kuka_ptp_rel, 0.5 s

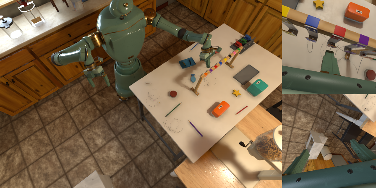R joints 135 70 -89 111 -126 115 -134, 511 -362 310, 48 -1 -87, 61 73 33, 110. L joints 79 36 -26 73 82 -120 -117, 693 395 178, 49 5 -87, 20 -98 6, 0. Torso joints 232. Base. Camera 1116 -352 1153, -43 18 -88, 49 87 -6

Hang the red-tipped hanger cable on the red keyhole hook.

L: PTP_REL {A1 -0.61, A2 -0.36, A3 -0.17, A4 -1.11, A5 -1.67, A6 2.25, A7 -1.68}
L: GRIP(0.6)
